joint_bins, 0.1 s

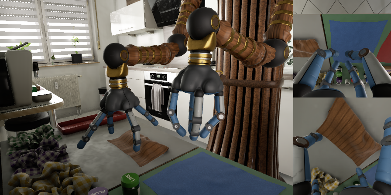R joints -16 36 11 57 -6 -91 -72, 791 -113 814, 0 0 -100, 20 98 0, 163, tips 0 -93 179, 146 0 157, 0 89 179, -146 0 158. L joints -7 23 -3 86 1 -101 -44, 744 139 884, 13 -2 -99, -57 82 -10, 34, tips 0 27 179, 27 0 179, 0 -27 179, -26 0 179. Torso joints 493. Base. Camera 1197 411 1100, -70 -68 -22, -69 72 -5

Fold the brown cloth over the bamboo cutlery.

127 127 130 132 128 125 135 190 128 130 128 128 128 128 128 125 128 128 128 128 128 128 128 128 128 128 128 44 128 128 128 128 128 128 128 128 128 128 128 128 128 128 128 128
